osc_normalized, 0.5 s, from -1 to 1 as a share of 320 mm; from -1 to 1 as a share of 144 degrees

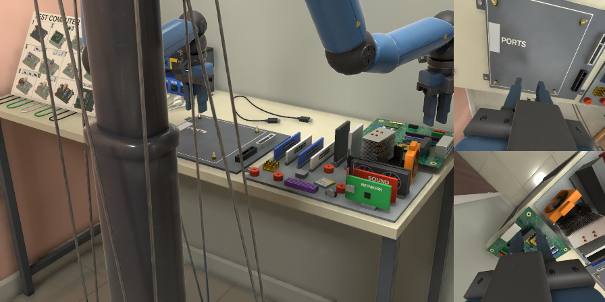R 539 -364 956, -1 0 -100, -84 54 1, 28. L 351 225 935, 0 0 -100, 0 -100 0, 32. Base. Camera -825 -730 1489, 74 54 -42, 58 -82 -3

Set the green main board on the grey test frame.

[0.157, 0.077, -0.093, 0.000, -0.002, -0.300, 0.40, 0.000, 0.002, -0.002, 0.000, 0.000, 0.000, 0.30, 0.000, 0.000, 0.000]
